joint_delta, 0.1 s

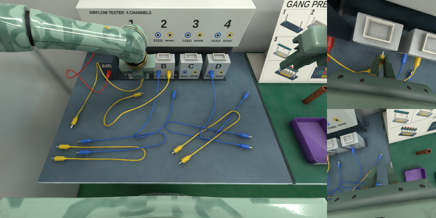R joints 130 74 -117 123 -123 89 -157, 471 -344 212, 35 0 -94, 0 -100 0, 26. L joints 102 20 -114 91 91 -73 100, 570 84 60, 34 0 -94, 0 -100 0, 12. Torso joints 288. Base. Head 0 59. Camera 154 0 508, 51 0 -86, 0 -100 0

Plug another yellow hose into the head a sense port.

R500499500499500499500500 L494494504476505504480488 B500500500
